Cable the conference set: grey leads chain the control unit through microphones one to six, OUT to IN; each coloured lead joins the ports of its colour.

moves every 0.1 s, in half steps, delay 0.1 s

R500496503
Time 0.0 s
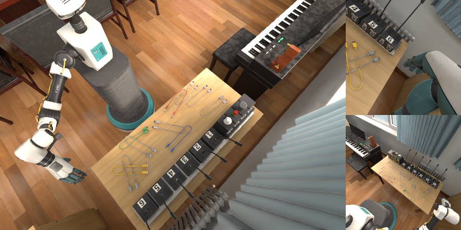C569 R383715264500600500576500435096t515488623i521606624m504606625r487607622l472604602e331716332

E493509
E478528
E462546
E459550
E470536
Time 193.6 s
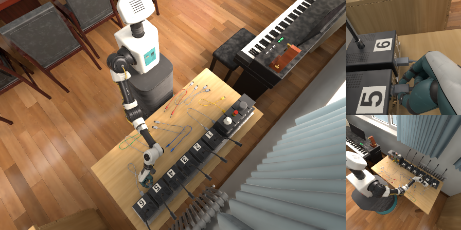C569 R466786241537573442412508453002t508537622i515562626m507545562r489543556l478542551e437756353

R498496499t500499500i500501500
R496494502500498500500t501497500i500503500
R493484507t501495500i500504500
R484470515t505490501i500507499m500499505r500498504l501498504
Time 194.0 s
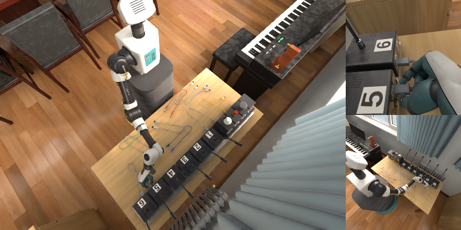C569 R466785241538573443412508452007t508533622i515566626m507545562r489543556l478542551e436757353

R469448532t506491501i500504499m500499504r500499503l500499503
R457436553500498500500t505495501m500498508r500498506l501498506
R453446575499486502500i500499500m499499507r500499504l500500503
R457470593496474502500t501500501m499500506r500500504l500500503
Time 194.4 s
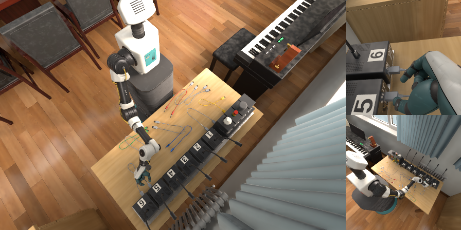C569 R459775249539572443414508450016t514525624i515570625m507543571r490541562l478539556e423760357

R466492604495464504500t501500501m500500502r500500502l500500502
R472498606495462504500m500501502r500500502
R475502606495460504500r500500502l501500501
R476504604496458502500l501500501
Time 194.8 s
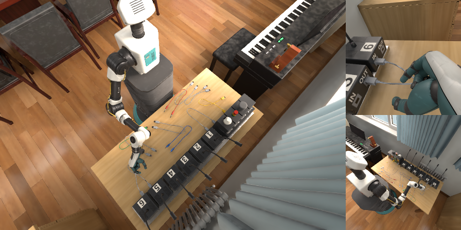C569 R453775269550572451427504432017t515525625i515569626m506543574r490541565l478539558e396760368

R478508602496458502500r500499501
R477514600496460502500
R481526590497464500500r500499501
R487534579497468500500
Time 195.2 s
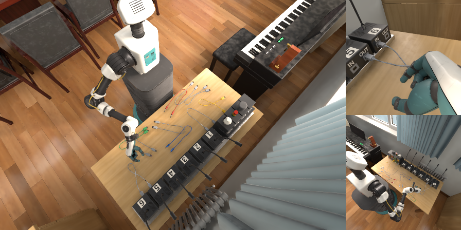C569 R448778288560571463447501415017t515525625i515569626m506544574r490540566l479539559e367741372

R492536556498476499500
R498530530
R500518510500494500500
R503508502
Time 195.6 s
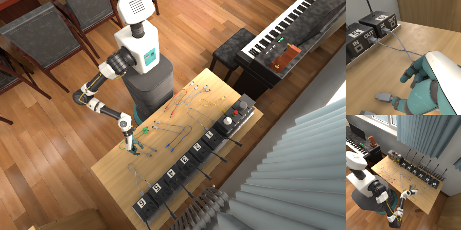C569 R447784296564570469456500410017t515525625i515569626m506544574r490540566l479539559e362735375

hold
hold
hold
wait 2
R506498499
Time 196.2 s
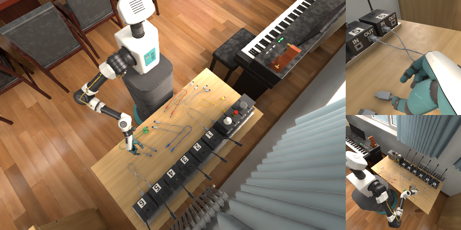C569 R447784295564571470457500410017t515525625i515569626m506544574r490540566l479539559e362735375

R506500499
hold
R504498501
hold
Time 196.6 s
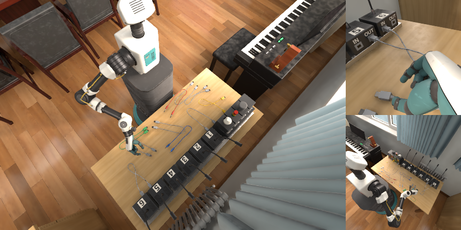C569 R448784295564571470457500410017t515525625i515569626m506544574r490540566l479539559e362737376

hold
R511506495500498500500
R523516489500494500500
R537530483500492500500
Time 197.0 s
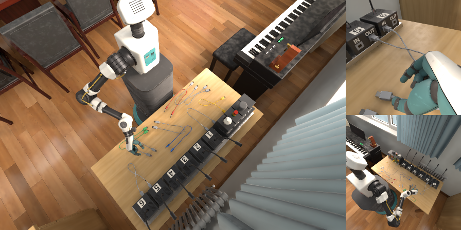C569 R449786294564571471458500409017t515525625i515569626m506544574r490540566l479539559e365741378

R547536480499490502500
R543540482500490500500
R531538488500492500500
R515530493
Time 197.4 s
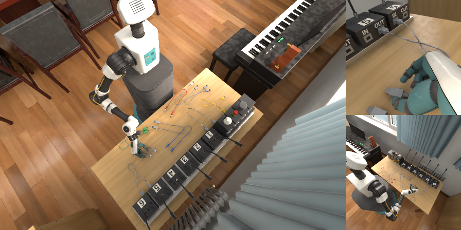C569 R457793291566571475464500407017t515525625i515569626m506544574r490540566l479539559e378755384

R506520499
hold
hold
hold
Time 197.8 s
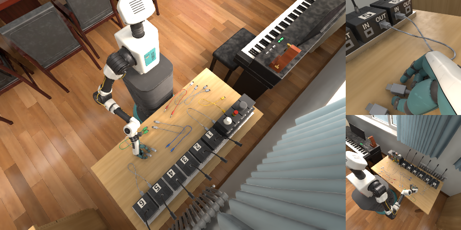C569 R457796291566571475464500407016t516525625i515569626m506544574r490540566l479539559e380757385

hold
Rt499506500i500495500
hold
Rt499506500i500494500
Rt499506500i500494500
Rt499506500i500494500
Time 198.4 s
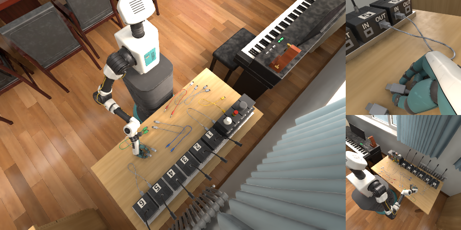C569 R457796291566571475464500407007t516531625i515563626m506544574r490540566l479539559e380757385

Rt499504500
R503500500t500510496i502490496m500500499r500500499
Rt501520492i504481492m500500497r500500497l500500498
Rt502527489i505475489l501500497
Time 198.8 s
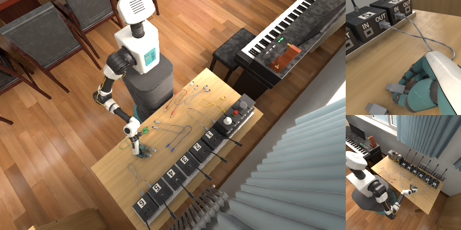C569 R457796291566571475464500407004t516533625i516560625m506544573r490540565l479539559e380757385

Rt501523491i503479491m500500497r500500497
R502490501t500515495i502486496m500500497r500500497l501501498
R502474501t500512496i502489497m500500497r500500497l500500498
R510450493499504502500m500500497r500500497l500500498
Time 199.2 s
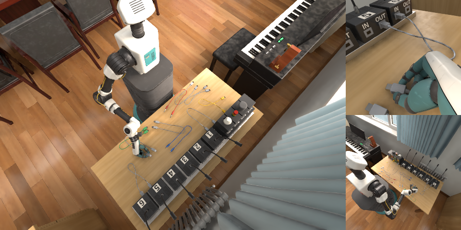C569 R457795291566571475464500407004t516533624i515561626m506544569r490540561l479540555e379757385

R528428478499514502500m500500497r500501497l500500498
R547428462500526500500m500500497r500501497l500501498
R560450455500536500500
R568476448500542500500t501511497m500500497r500501498l500501498
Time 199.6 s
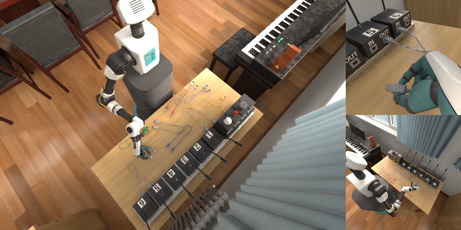C569 R464783285562571466451500413004t516533624i516561626m506544566r490541558l478541553e392763381

R572496446500546500500t501513496i502486495
R571510443500540500500t501511497i502488496m500501498r500501499l500501499
R568522441499528502500r500501499
R557520445499516502500r500502499
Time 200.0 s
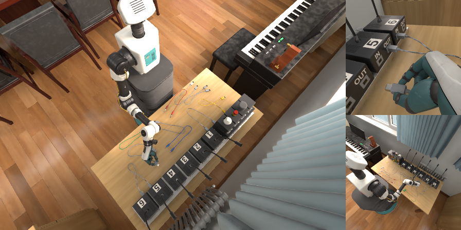C569 R477785273551571451431500428005t516533624i516561626m506545563r490542556l478542551e425770379

R541512461500508500500t501513496i501487496
R522502479t502516495i502485495
Rt502512496i502488496
hold
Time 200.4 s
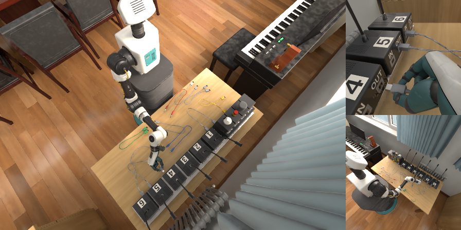C569 R482787267549571450428500430005t516533624i516561626m506545563r490543556l478542551e433768375

hold
hold
hold
R498496503
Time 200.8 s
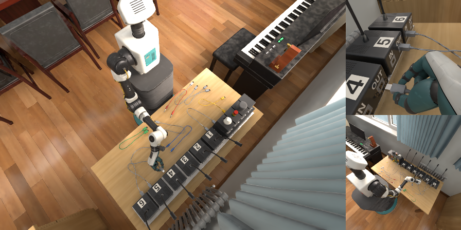C569 R482787267549571450428500430005t516533624i516561626m506545563r490543556l478542551e433768375

R496494502
hold
hold
hold
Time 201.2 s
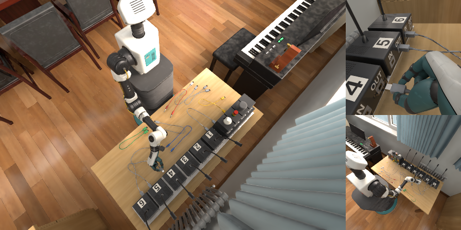C569 R482786267549571450428500430005t516533624i516561626m506545563r490543556l478542551e433768375

hold
hold
hold
hold
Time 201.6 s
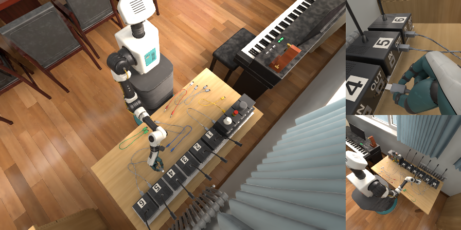C569 R482786267549571450428500430005t516533624i516561626m506545563r490543556l478542551e433768375

hold
hold
R504496501499502502500
R508496499499504502500
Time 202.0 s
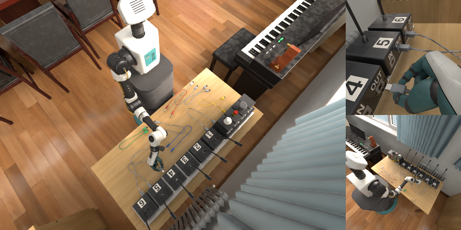C569 R482786267549571449428500430005t516533624i516561626m506545563r490543556l478542551e433768375

R512496497500506503500
R514496495500506503500
R512496494
R509496494
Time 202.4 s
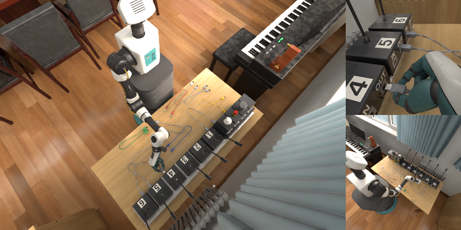C569 R484787266546572448426499433005t516533624i516561626m506545563r490543556l478542551e437768374

R506496495
R505496496
hold
Rt502513496i501487495
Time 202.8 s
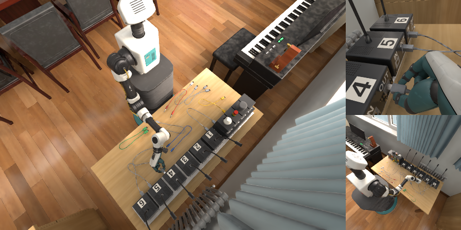C569 R485786265546572448426499433005t516533624i516561626m506545563r490543556l478542551e438767373

Rt503515495i502484494
Rt503518494i503482493
Rt503521493i503480492
Rt504523492i504478491
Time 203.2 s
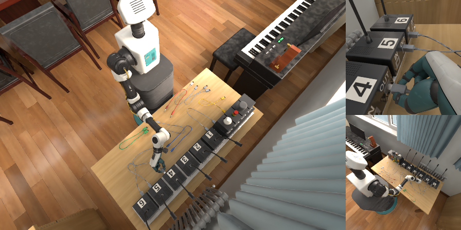C569 R485786265546572448426499433005t516533624i515560625m506545563r490543556l478542551e438767373

Rt504525490i505476489
Rt504526490i505475489
R503496500501502498500
R503496500502506497500t504526489i505475489
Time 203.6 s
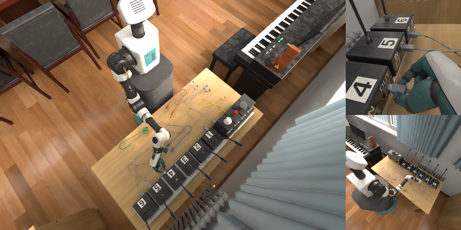C569 R485786265546572448426499433004t516534624i516560625m506545563r490543556l478542551e438767373

R506496499504510495500
R507496497504510495500
R509494494504512495500
R511496491504512495500
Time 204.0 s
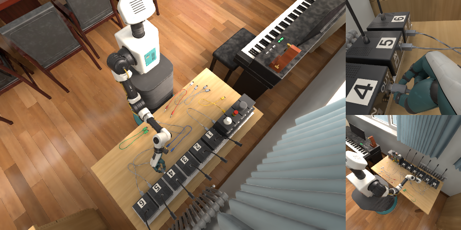C569 R486786264545572447422503438004t515534624i516560625m506545563r490543556l478542551e441766372

R513494489505514494500
R514494491505514494500
R515496489505514494500
R515496489503514492500t509525490
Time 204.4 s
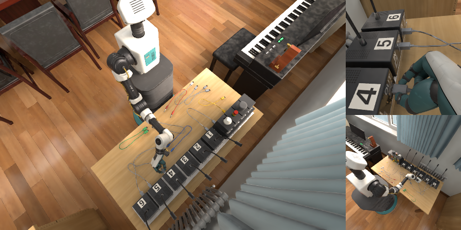C569 R487786264542572445416508446004t512535623i515561625m506545563r490543556l478542551e445764370

R515496489502512494500
R514496491502510494500
hold
hold
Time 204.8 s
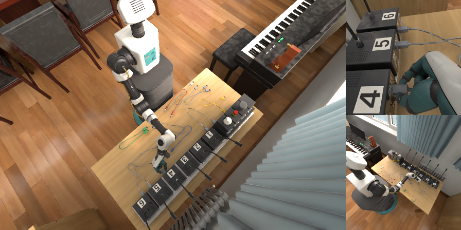C569 R488786263541572444413511452003t511535623i515561625m506545563r490543556l478542551e448763368

R513496489
R517496487t512525490
R517496487
R517498487t507524490
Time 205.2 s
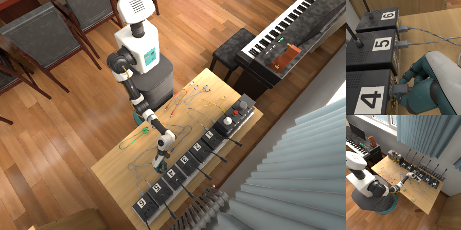C569 R488786263540572444413511452003t511536623i515562625m506545563r490543556l478542551e448763368

hold
hold
hold
hold
R507498493t507517494i504479492
